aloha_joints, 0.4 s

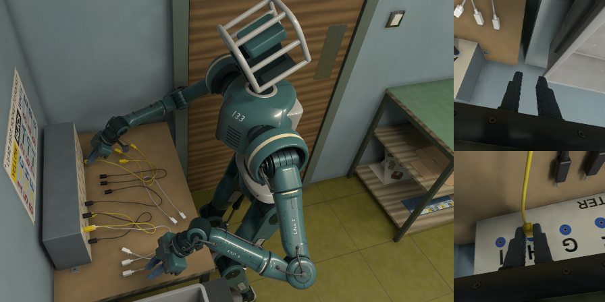R joints 30 36 -36 87 25 -57 32, 602 -284 64, 65 -1 -76, 0 100 -1, 12. L joints -2 52 -7 128 30 -71 36, 453 318 162, 68 0 -73, 0 100 0, 22. Torso joints 460. Base. Camera 482 844 1176, -28 -66 -70, -94 32 8
[-0.026, 0.913, -0.130, 2.238, 0.525, -1.234, 0.623, 0.20, 0.516, 0.634, -0.635, 1.514, 0.429, -0.998, 0.558, 0.11, 0.460, 0.000, 0.000, 0.000]

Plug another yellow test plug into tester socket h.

[-0.024, 0.912, -0.132, 2.236, 0.525, -1.234, 0.622, 0.20, 0.533, 0.622, -0.637, 1.485, 0.430, -0.988, 0.547, 0.00, 0.460, 0.000, 0.000, 0.000]
